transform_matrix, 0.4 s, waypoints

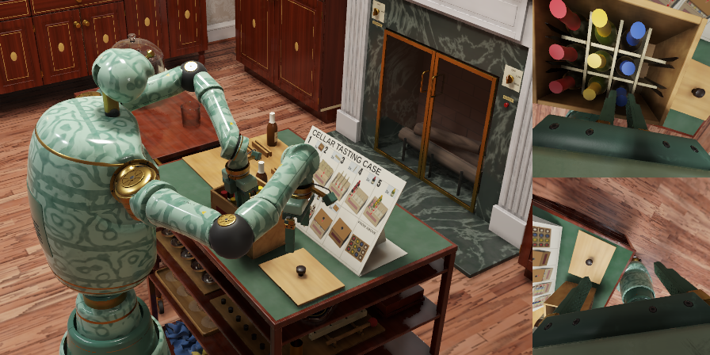R 420 -383 1039, 0 0 -100, -72 -70 0, 110. L 426 -41 917, 13 3 -99, 23 -97 0, 18. Base. Camera -286 -1653 2072, 38 77 -51, 90 -44 0
right matrix: 0.696 -0.718 -0.004 0.420 -0.718 -0.696 0.005 -0.383 -0.006 0.000 -1.000 1.039; gripper: 0.110
left matrix: 0.965 0.229 0.127 0.426 0.227 -0.973 0.030 -0.041 0.131 0.000 -0.991 0.917; gripper: 0.018
base: 0.000 0.000 0.000

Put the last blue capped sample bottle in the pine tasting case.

right matrix: 0.696 -0.718 -0.004 0.420 -0.718 -0.696 0.004 -0.382 -0.006 0.000 -1.000 1.040
left matrix: 0.965 0.228 0.132 0.426 0.227 -0.974 0.027 -0.041 0.135 0.004 -0.991 0.916; gripper: 0.033
